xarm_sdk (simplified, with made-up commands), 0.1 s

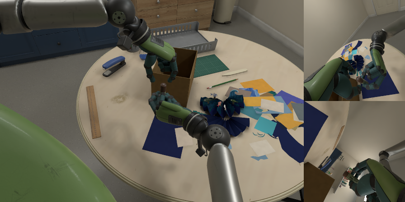R 541 53 190, 82 57 0, -57 82 -2, 13, tips 17 37 123, 23 65 125, 6 64 125, -10 43 56, -22 41 51. L 537 61 262, 0 1 -100, -45 89 1, 22, tips 15 -21 124, 15 -72 125, 6 -44 74, -10 -40 66, -21 -39 59. Camera 73 -160 677, 62 34 -70, 47 -88 -1
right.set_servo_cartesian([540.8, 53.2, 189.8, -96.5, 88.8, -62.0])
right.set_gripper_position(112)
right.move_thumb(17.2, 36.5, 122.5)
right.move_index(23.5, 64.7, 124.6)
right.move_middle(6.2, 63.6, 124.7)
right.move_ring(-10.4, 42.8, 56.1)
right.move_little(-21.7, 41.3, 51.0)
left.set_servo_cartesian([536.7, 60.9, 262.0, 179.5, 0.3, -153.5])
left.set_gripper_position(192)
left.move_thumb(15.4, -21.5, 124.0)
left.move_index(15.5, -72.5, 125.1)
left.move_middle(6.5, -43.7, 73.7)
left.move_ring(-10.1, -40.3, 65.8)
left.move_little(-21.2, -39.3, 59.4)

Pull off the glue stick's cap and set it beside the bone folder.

right.set_gripper_position(0)
right.move_thumb(17.4, 57.5, 113.5)
right.move_index(22.2, 54.7, 121.5)
right.move_middle(5.8, 52.4, 119.7)
right.move_ring(-10.6, 43.1, 55.9)
right.move_little(-21.3, 41.4, 51.1)
left.set_servo_cartesian([536.6, 60.4, 261.0, 179.5, 0.5, -153.6])
left.set_gripper_position(191)
left.move_thumb(15.4, -22.5, 124.0)
left.move_index(15.5, -71.4, 125.1)
left.move_middle(6.5, -43.8, 73.9)
left.move_ring(-10.2, -40.3, 66.0)
left.move_little(-21.6, -39.2, 59.4)
